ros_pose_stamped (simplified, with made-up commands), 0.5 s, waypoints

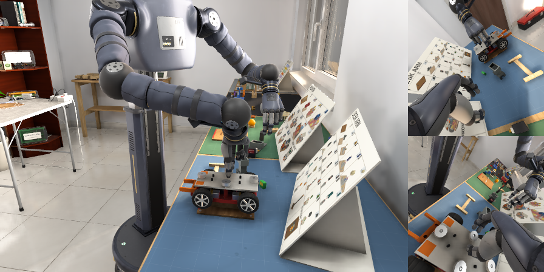R 520 -122 857, 0 0 -100, -62 79 0, 37, tips 15 21 124, 24 72 125, 7 73 125, -10 40 66, -21 39 59. L 449 169 895, 0 0 -100, -67 74 0, 37, tips 14 -20 125, 23 -73 125, 7 -73 125, -10 -40 66, -21 -39 59. Base. Camera 996 -687 1216, -68 66 -33, 70 72 0
right_pose: {position: {x: 0.5202, y: -0.1221, z: 0.8567}, orientation: {x: -0.327, y: 0.945, z: 0.002, w: 0.001}}
right_gripper: {position: 0.0367}
right_thumb: {thumb_x: 0.0155, thumb_y: 0.0207, thumb_z: 0.1242}
right_index: {index_x: 0.0239, index_y: 0.0724, index_z: 0.1250}
right_middle: {middle_x: 0.0066, middle_y: 0.0725, middle_z: 0.1249}
right_ring: {ring_x: -0.0100, ring_y: 0.0402, ring_z: 0.0660}
right_little: {little_x: -0.0213, little_y: 0.0389, little_z: 0.0593}
left_pose: {position: {x: 0.4494, y: 0.1687, z: 0.8951}, orientation: {x: -0.357, y: 0.934, z: 0.000, w: 0.002}}
left_gripper: {position: 0.0373}
left_thumb: {thumb_x: 0.0144, thumb_y: -0.0203, thumb_z: 0.1245}
left_index: {index_x: 0.0234, index_y: -0.0726, index_z: 0.1253}
left_middle: {middle_x: 0.0066, middle_y: -0.0726, middle_z: 0.1251}
left_ring: {ring_x: -0.0096, ring_y: -0.0401, ring_z: 0.0656}
left_little: {little_x: -0.0214, little_y: -0.0389, little_z: 0.0595}
base: {forward: 0.0000, left: 0.0000, turn_left: 0.000}

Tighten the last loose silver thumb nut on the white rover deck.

right_pose: {position: {x: 0.5209, y: -0.1196, z: 0.8581}, orientation: {x: -0.755, y: 0.656, z: -0.001, w: 0.002}}
right_gripper: {position: 0.0369}
right_thumb: {thumb_x: 0.0161, thumb_y: 0.0204, thumb_z: 0.1242}
right_middle: {middle_x: 0.0066, middle_y: 0.0726, middle_z: 0.1248}
right_ring: {ring_x: -0.0101, ring_y: 0.0402, ring_z: 0.0662}
right_little: {little_x: -0.0210, little_y: 0.0389, little_z: 0.0593}
left_pose: {position: {x: 0.4490, y: 0.1695, z: 0.8951}, orientation: {x: -0.357, y: 0.934, z: 0.000, w: 0.001}}
left_gripper: {position: 0.0367}
left_thumb: {thumb_x: 0.0145, thumb_y: -0.0203, thumb_z: 0.1245}
left_index: {index_x: 0.0243, index_y: -0.0730, index_z: 0.1253}
left_ring: {ring_x: -0.0096, ring_y: -0.0402, ring_z: 0.0657}
left_little: {little_x: -0.0212, little_y: -0.0389, little_z: 0.0595}
base: {forward: 0.0000, left: -0.0001, turn_left: 0.000}
